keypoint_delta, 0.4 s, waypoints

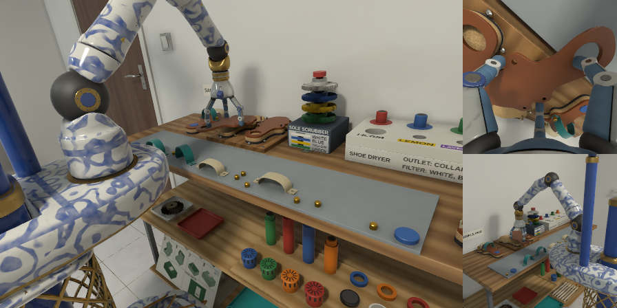R -52 289 983, -1 100 0, -85 -1 53, 117, tips 0 -68 147, 57 32 146, -58 33 147. Base. Camera 370, -4 40 92, 99 10 0

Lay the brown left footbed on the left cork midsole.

R547497571504499544498500457t500513501i482490501m518491501 B500500500
